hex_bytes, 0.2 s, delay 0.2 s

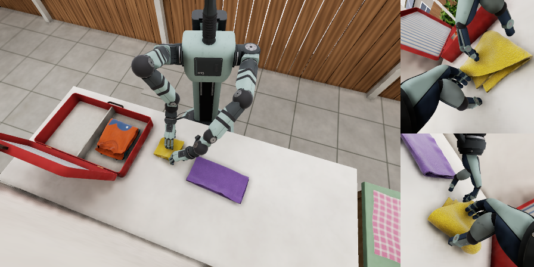R -155 1039 520, -1 98 -18, -13 -18 -97, 67, tips 13 -2 105, 18 79 105, 4 76 106, -12 77 103. L -121 1056 425, -14 99 -1, 99 14 6, 44, tips 12 -10 104, 17 -68 106, 3 -67 106, -12 -69 103. Base. Camera 1082, 0 87 48, 100 0 0

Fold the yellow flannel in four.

7FA7E47EB81F7F67FE20080080080080080080080680980D8008008007FA80D7A87FE7F67C461A800800800800800800800800800800800800800800800
